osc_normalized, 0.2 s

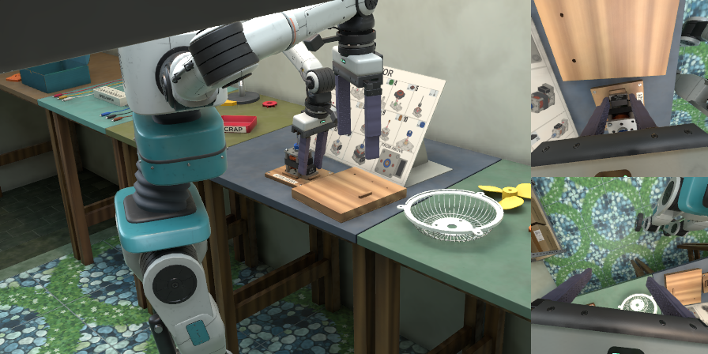R 331 -386 320, 0 0 -100, 0 100 0, 128. L 404 161 45, -9 19 -98, -90 -43 0, 47. Base. Camera -111 -1522 771, 21 90 -39, 97 -25 -6

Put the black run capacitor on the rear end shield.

[0.000, 0.000, 0.000, 0.000, 0.000, 0.000, -1.00, -0.001, 0.000, 0.096, 0.000, 0.000, 0.000, 0.27, 0.000, 0.000, 0.000]
